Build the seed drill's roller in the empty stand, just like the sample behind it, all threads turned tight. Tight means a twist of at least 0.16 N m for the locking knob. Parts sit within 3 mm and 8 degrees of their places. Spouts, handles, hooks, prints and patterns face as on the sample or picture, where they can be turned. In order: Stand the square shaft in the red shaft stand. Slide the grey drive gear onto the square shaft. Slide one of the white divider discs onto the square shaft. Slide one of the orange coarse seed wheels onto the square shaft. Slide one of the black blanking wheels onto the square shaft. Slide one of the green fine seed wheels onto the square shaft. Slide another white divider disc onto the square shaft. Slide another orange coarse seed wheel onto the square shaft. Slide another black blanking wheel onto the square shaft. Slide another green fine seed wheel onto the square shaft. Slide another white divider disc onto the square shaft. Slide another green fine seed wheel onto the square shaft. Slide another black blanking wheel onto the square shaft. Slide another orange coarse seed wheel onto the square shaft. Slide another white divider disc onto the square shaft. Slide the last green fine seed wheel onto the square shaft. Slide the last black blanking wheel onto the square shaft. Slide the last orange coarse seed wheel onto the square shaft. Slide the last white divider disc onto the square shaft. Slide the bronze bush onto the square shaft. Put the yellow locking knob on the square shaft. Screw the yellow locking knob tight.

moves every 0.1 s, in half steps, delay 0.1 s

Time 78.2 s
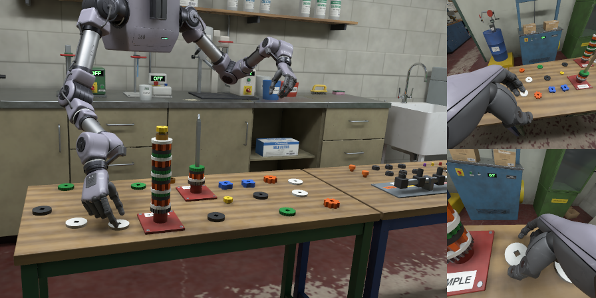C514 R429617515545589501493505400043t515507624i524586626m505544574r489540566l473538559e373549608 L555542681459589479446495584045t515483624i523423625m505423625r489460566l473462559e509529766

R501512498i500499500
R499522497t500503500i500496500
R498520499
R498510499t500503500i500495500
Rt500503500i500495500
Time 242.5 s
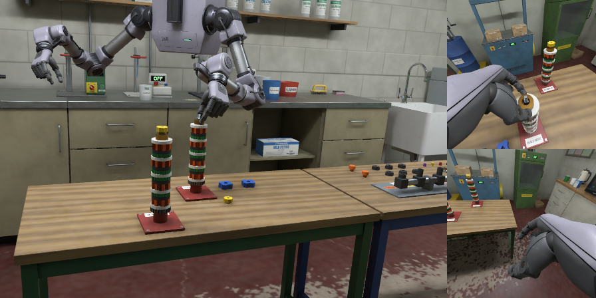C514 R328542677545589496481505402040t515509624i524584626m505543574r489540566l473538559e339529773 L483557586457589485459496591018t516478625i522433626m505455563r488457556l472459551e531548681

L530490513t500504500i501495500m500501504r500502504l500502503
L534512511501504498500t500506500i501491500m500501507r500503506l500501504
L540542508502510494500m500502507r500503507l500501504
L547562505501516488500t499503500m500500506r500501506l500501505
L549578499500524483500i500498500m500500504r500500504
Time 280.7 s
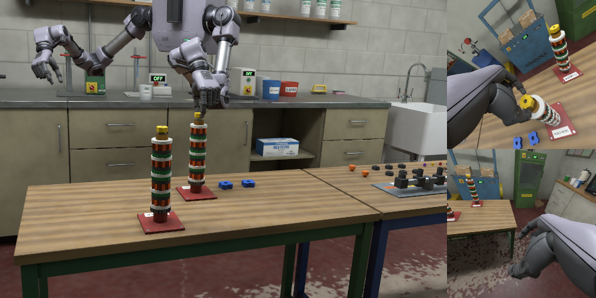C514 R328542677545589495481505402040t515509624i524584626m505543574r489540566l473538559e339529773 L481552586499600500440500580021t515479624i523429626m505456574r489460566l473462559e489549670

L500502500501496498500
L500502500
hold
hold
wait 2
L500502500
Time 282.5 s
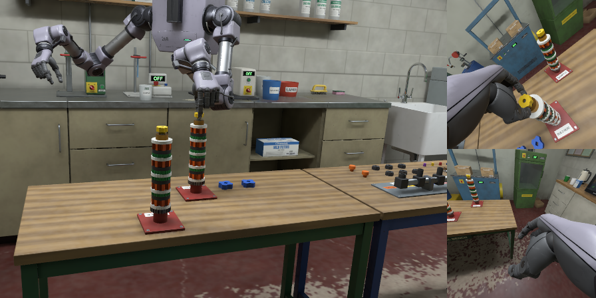C514 R328542677545589496481505402040t515509624i524584626m505543574r489540566l473538559e339529773 L481553586501600500479500598014t515474624i522435626m505456574r489460566l473462559e498550672

L498500499501618503500t501482495i499516494m500500497
L498498499501620503500i499517494m500500497r500500497
L498498499501620503500m500500497r500500497l500500498
L497498498502620501500m500500497l500500498
L497498498503618502500m500500497r500500497l500500498
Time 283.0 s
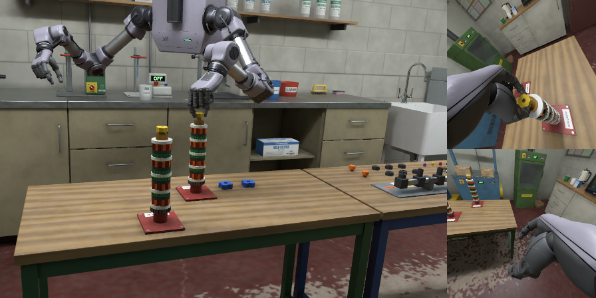C514 R328542677545589495481505402040t515509624i524584626m505543574r489540566l473538559e339529773 L480553585502600500580499560011t514473624i522436625m505456569r489460561l473462555e539534663

L498498499502618504500m500500497r500499497l500500498
L498498499501620503500
L497498501501612503500m500500497r500499498l500499498
L494498501502572501500
L497498501502530501500m500499497r500499498l500499498
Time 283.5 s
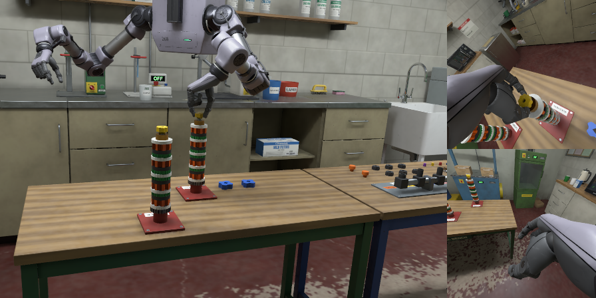C514 R328542677545589495481505402040t515509624i524584626m505543574r489540566l473538559e339529773 L479553585500600500596500473011t514473624i522436625m505456565r488459557l473462553e527528648

L502498501
hold
Lt503488497i499513496r500499500l500499500
L500498500500496500500t501496499i500504499r500500501
L501498498500486500500t500501500i500499500m500500501l500500501
L503498499501454498500r500501500l500501500
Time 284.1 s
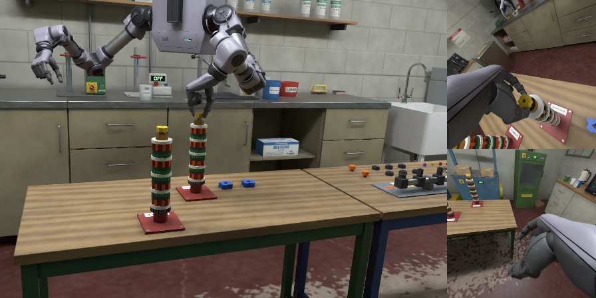C514 R328542677545589495481505402040t515509624i524584626m505543574r489540566l473538559e339529773 L479553585500600500596500472013t514473624i522435626m505455563r488458556l472460552e527528648

L503500499501420498500t500501500i500499500
L504502501500402500500t500501500
L503500502497398501500t500503500i500498500
L502500501497398501500t500504500i500497500
L502500501499398502500t500503500i500496500
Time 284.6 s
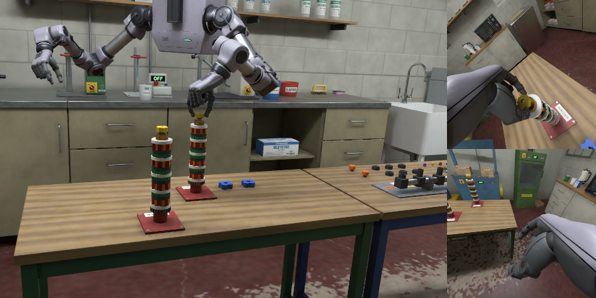C514 R328542677545589495481505402040t515509624i524584626m505543574r489540566l473538559e339529773 L481552585501600500590499544017t513476624i522432626m505455564r488458556l473461552e541532661

L502502501499398502500t500501500r500500501l500500501
L501500503500396500500t501500500m500501505r500501505l500501504
L499502504501396498500m500502507r500502506l500501505
L501500503501396498500m500501507r500502506l500501505
L501502503499398497500m500500506r500500505l500500504
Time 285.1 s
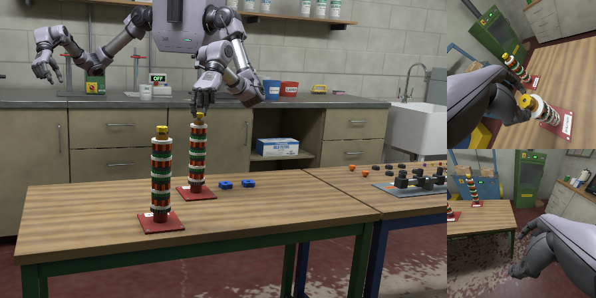C514 R328542677545589496481505402040t515509624i524584626m505543574r489540566l473538559e339529773 L481552586499600500522500598020t514478624i523429626m505457569r489460561l473462556e517548671

L499502504501398498500l500500503
L497502505502398497500r500500502
L497500505502404497500r500500501
L496500502502438497500r500500501
L496502502502474497500
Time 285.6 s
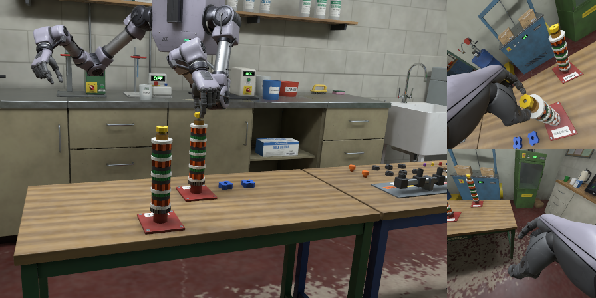C514 R328542677545589496481505402040t515509624i524584626m505543574r489540566l473538559e339529773 L481552586499600499440500580020t514478624i523429626m505457574r489460565l473463559e489549670

L499502502
hold
L500500500500502500500t501499501i500502500m500500501
L500502500500504500500t501496501i500506500
L500502500500508500500t501496500
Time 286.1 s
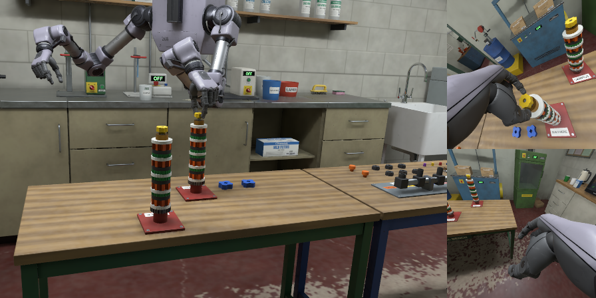C514 R328542677545589495481505402040t515509624i524584626m505543574r489540566l473538559e339529773 L481552587500600500436500577019t515477624i523430626m505457574r489460566l473463559e488549670

L500502500500510500500t500494500i499506500
L501500498500518500500t500494500
L501500498502552501500t500498499i500504499
L501500496502590501500t501492498i499510497m500500498r500500498l500500499
L502500497500612500500t501486495i499516494m500500497r500500497l500500497
